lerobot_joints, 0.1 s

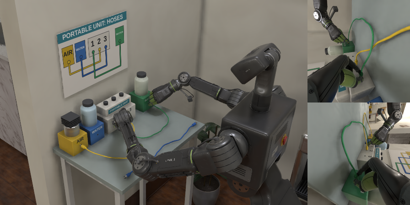R joints 49 34 -30 63 84 -56 -109, 680 -264 897, 74 0 -68, 0 100 0, 1, tips 16 35 124, 16 57 126, 7 45 62, -10 43 56, -22 42 51. L joints 57 11 -49 61 62 -44 -83, 688 -1 896, 75 -4 -66, 7 100 2, 1, tips 14 -36 125, 17 -58 127, 7 -46 63, -10 -43 56, -22 -42 51. Torso joints 409. Base. Camera -345 1144 1935, 50 -70 -51, -81 -59 1
{"right_j1.pos": 49.4, "right_j2.pos": 33.9, "right_j3.pos": -30.3, "right_j4.pos": 62.5, "right_j5.pos": 84.5, "right_j6.pos": -56.5, "right_j7.pos": -109.2, "right_grip.pos": 1, "right_thumb_x.pos": 16.1, "right_thumb_y.pos": 35.0, "right_thumb_z.pos": 123.9, "right_index_x.pos": 16.2, "right_index_y.pos": 57.0, "right_index_z.pos": 126.4, "right_middle_x.pos": 6.6, "right_middle_y.pos": 45.4, "right_middle_z.pos": 62.5, "right_ring_x.pos": -10.0, "right_ring_y.pos": 42.9, "right_ring_z.pos": 55.7, "right_little_x.pos": -21.9, "right_little_y.pos": 41.7, "right_little_z.pos": 50.9, "left_j1.pos": 57.2, "left_j2.pos": 10.7, "left_j3.pos": -49.0, "left_j4.pos": 61.1, "left_j5.pos": 62.2, "left_j6.pos": -44.1, "left_j7.pos": -83.2, "left_grip.pos": 1, "left_thumb_x.pos": 14.1, "left_thumb_y.pos": -36.0, "left_thumb_z.pos": 124.9, "left_index_x.pos": 16.6, "left_index_y.pos": -57.8, "left_index_z.pos": 126.6, "left_middle_x.pos": 6.7, "left_middle_y.pos": -45.5, "left_middle_z.pos": 63.0, "left_ring_x.pos": -10.0, "left_ring_y.pos": -43.3, "left_ring_z.pos": 55.5, "left_little_x.pos": -22.0, "left_little_y.pos": -42.1, "left_little_z.pos": 50.8, "t1.pos": 408.8, "forward.pos": 0.0, "left.pos": 0.0, "turn_left.pos": 0.0}

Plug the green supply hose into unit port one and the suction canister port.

{"right_j1.pos": 48.7, "right_j2.pos": 34.4, "right_j3.pos": -30.2, "right_j4.pos": 64.0, "right_j5.pos": 84.2, "right_j6.pos": -56.0, "right_j7.pos": -108.4, "right_grip.pos": 0, "right_thumb_x.pos": 15.8, "right_thumb_y.pos": 58.3, "right_thumb_z.pos": 114.8, "right_index_x.pos": 20.7, "right_index_y.pos": 30.9, "right_index_z.pos": 114.5, "right_middle_x.pos": 6.6, "right_middle_y.pos": 45.1, "right_middle_z.pos": 62.2, "right_ring_x.pos": -10.0, "right_ring_y.pos": 42.6, "right_ring_z.pos": 55.8, "right_little_x.pos": -21.2, "right_little_y.pos": 40.8, "right_little_z.pos": 51.5, "left_j1.pos": 56.7, "left_j2.pos": 11.2, "left_j3.pos": -49.1, "left_j4.pos": 62.3, "left_j5.pos": 61.7, "left_j6.pos": -44.1, "left_j7.pos": -82.5, "left_grip.pos": 0, "left_thumb_x.pos": 14.7, "left_thumb_y.pos": -63.8, "left_thumb_z.pos": 113.0, "left_index_x.pos": 20.8, "left_index_y.pos": -30.1, "left_index_z.pos": 113.7, "left_middle_x.pos": 6.7, "left_middle_y.pos": -45.4, "left_middle_z.pos": 63.0, "left_ring_x.pos": -10.4, "left_ring_y.pos": -42.9, "left_ring_z.pos": 55.6, "left_little_x.pos": -21.5, "left_little_y.pos": -42.0, "left_little_z.pos": 50.9, "t1.pos": 408.8, "forward.pos": 0.1, "left.pos": 0.0, "turn_left.pos": 0.0}
